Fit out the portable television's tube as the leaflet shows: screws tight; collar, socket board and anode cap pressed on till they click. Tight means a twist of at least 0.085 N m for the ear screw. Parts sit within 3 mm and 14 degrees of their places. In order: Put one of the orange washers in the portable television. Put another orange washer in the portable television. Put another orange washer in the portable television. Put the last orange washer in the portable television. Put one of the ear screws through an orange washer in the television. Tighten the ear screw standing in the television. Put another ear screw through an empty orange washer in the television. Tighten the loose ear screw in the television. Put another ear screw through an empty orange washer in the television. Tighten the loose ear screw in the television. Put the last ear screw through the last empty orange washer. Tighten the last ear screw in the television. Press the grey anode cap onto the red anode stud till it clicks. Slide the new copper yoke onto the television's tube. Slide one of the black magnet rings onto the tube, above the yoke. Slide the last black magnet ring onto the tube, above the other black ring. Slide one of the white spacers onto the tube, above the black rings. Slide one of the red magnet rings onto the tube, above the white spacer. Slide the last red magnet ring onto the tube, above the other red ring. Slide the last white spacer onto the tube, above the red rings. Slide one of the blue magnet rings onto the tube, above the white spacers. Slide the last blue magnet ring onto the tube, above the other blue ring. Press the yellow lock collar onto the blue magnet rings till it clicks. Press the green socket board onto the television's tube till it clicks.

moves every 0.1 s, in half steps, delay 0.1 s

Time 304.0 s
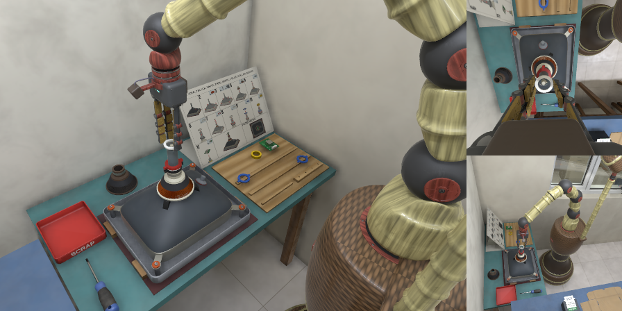C539 R465630424500600500567500426041e548506388

R503544499
R506548499
R504542501
R503530499
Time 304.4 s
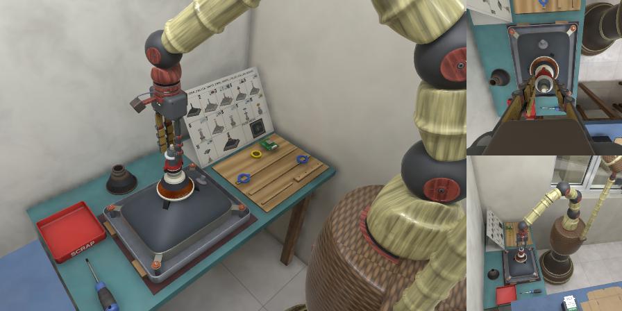C539 R465640424500600500567500426041e544510389

R503520499
R503514499500500500510
R503506499500500500509
hold
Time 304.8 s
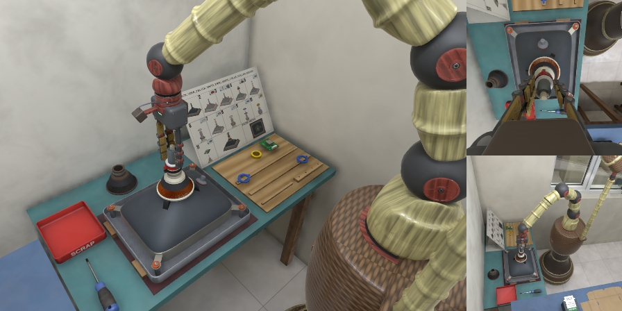C539 R465644424500600500567500426041e542511390

hold
hold
hold
hold
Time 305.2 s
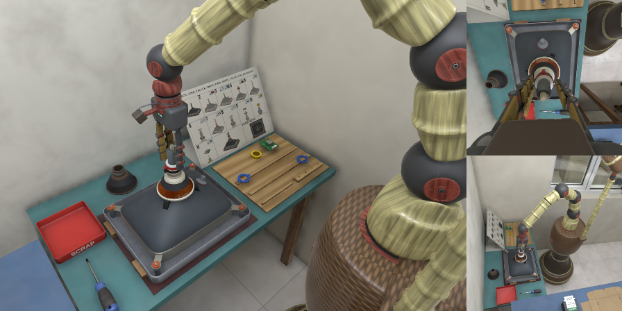C539 R465644424500600500567500426050e542511390

hold
hold
R515490513
R531482526
R554484549
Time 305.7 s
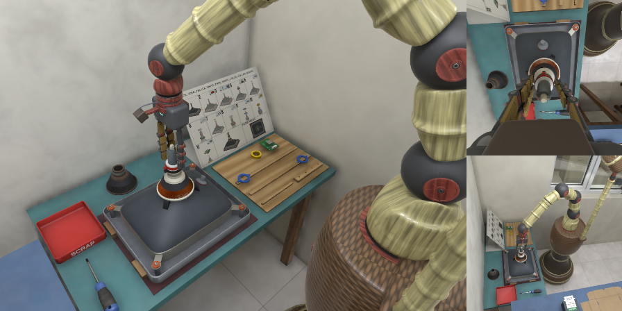C539 R467643426500600500567500426050e544510391

R573496564
R582516572
R578532570500500500503
R574550562
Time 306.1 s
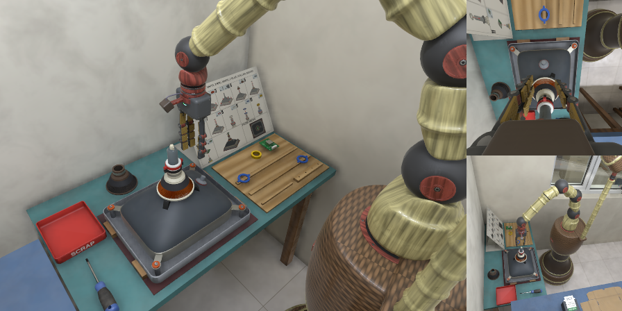C539 R484647442499600499567500426050e551509396

R570562557
R568568553
R568568553
R568570553503498499500
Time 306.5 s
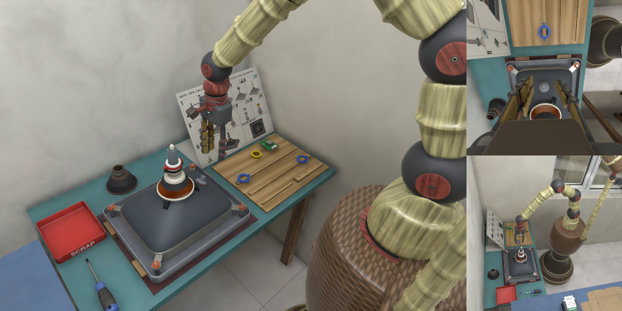C539 R496660451500600499567500426053e552514405

R568570553
R566570552
R566570552
R566572552
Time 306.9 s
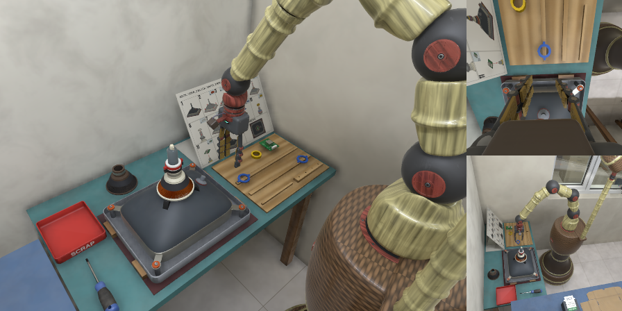C539 R509675462500600499568500427053e553521416

R562572551
R549568538
R532560524
R514546512
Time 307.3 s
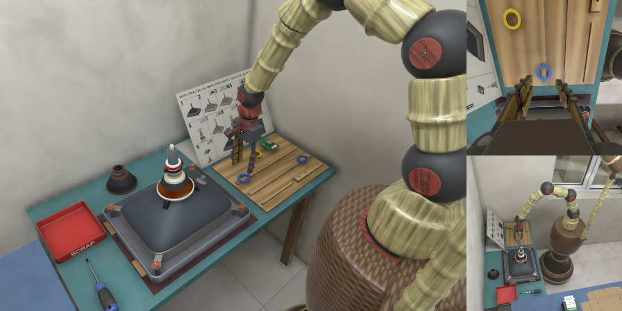C539 R519689470500600499568500427053e554530426

R506532502
R501512498
hold
hold
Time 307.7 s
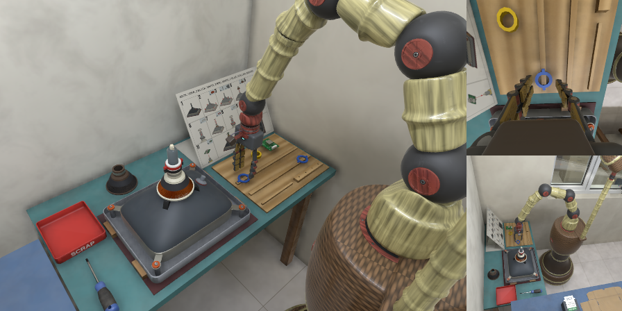C539 R520694470500600500568500427053e553533428

hold
R500498500
hold
R498498499
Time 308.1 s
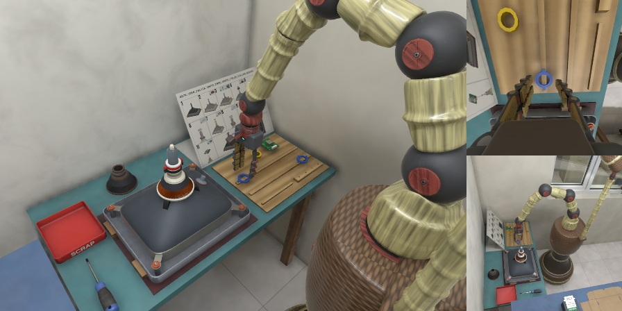C539 R520694470500600500568500427053e553533428

hold
hold
hold
R501516498
R503532499
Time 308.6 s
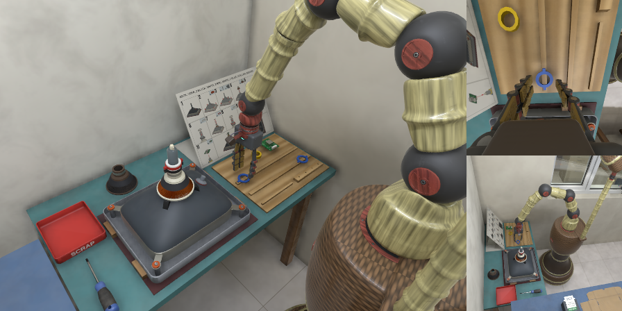C539 R520694470500600500568500427053e552534428

R503538499
R503526499
R501512498
hold
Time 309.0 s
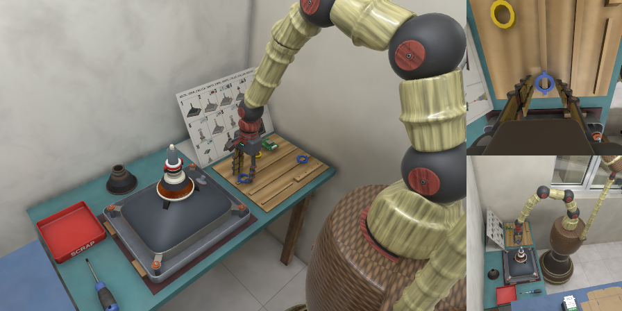C539 R520701470500600500568500427053e550539431

hold
R501496498500500500482
hold
hold
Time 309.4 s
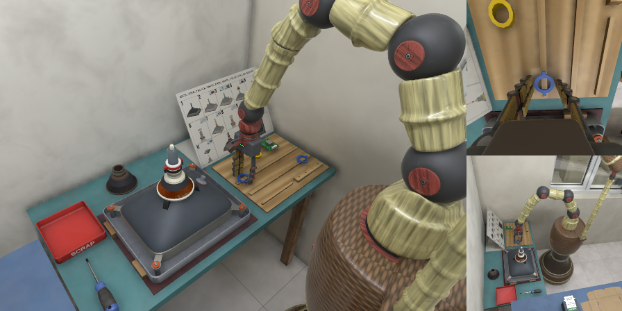C539 R520701471500600500568500427053e550539431

hold
hold
hold
hold
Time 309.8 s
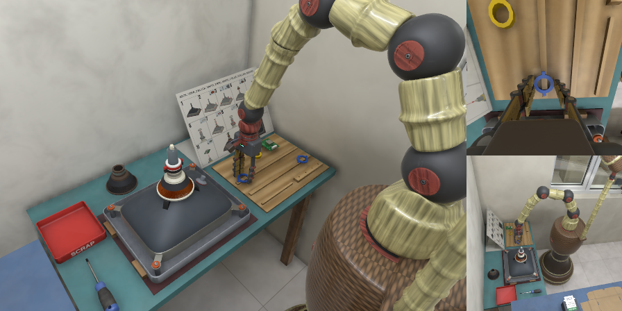C539 R520701471500600500568500427044e550539431

hold
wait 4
R502496497
hold
hold
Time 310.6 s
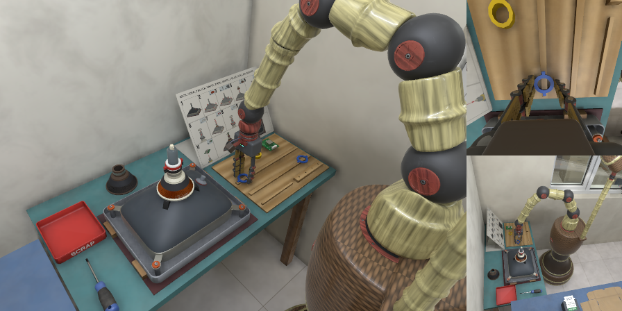C539 R520701470500600500568500427044e551539431

hold
R501478498
R498456496
R486428486
R471414471
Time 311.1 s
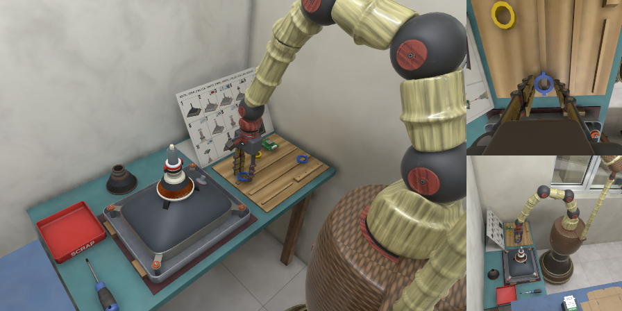C539 R519694469500600500568500427044e552533427

R456408461
R449410454
R448412453
R446412454
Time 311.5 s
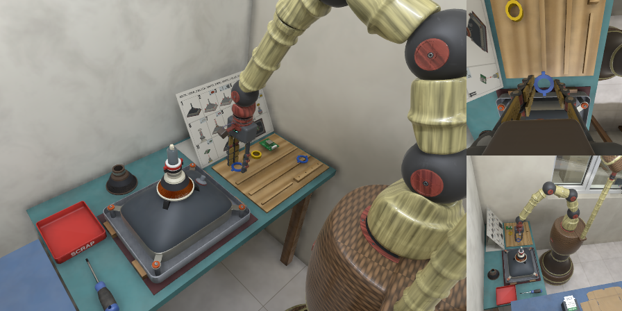C539 R511678462500600501568501427044e552521415

R446412454
R448412453
R448412453
R448412453
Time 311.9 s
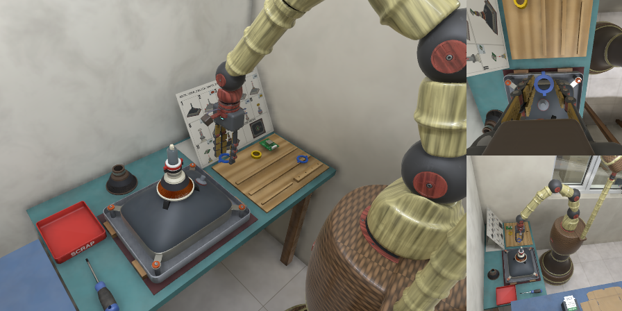C539 R498658452500600501568501427044e554512404

R446412454
R448410455
R448410455
R448412453
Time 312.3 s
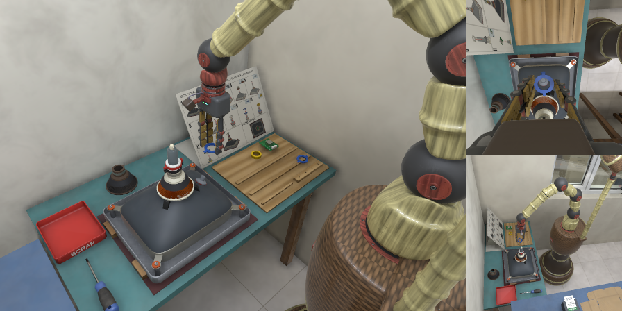C539 R488643444500600501568501427044e556506395

R446416451
R443418449
R438430446
R434444444
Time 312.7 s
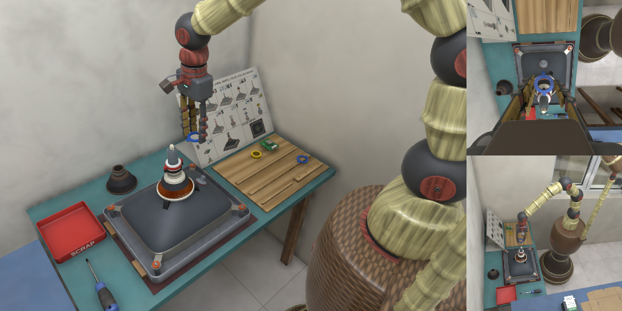C539 R476626434500600501568501427044e555502389

R443476449
R455506460
R477524477
R494522494
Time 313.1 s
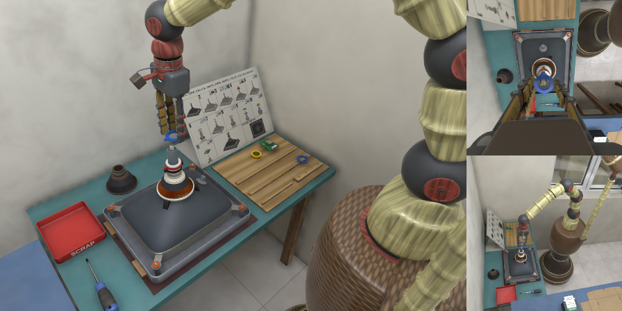C539 R465624424501600501568500427044e549504386

R504510501
R506502502499500502500
hold
hold
